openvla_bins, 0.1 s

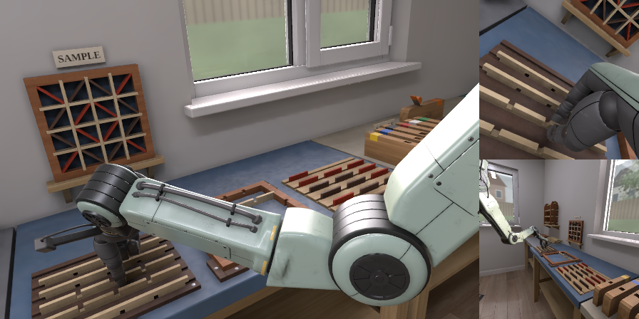R -231 218 658, 4 91 41, -39 -36 85, 0, tips 19 43 149, 22 66 151, 8 52 89, -14 48 79. Base. Camera 449, -9 -93 -37

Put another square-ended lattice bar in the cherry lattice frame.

128 124 126 128 128 128 0 128 129 127 128 127 128 128 128 128 128 128 128 128 128 128
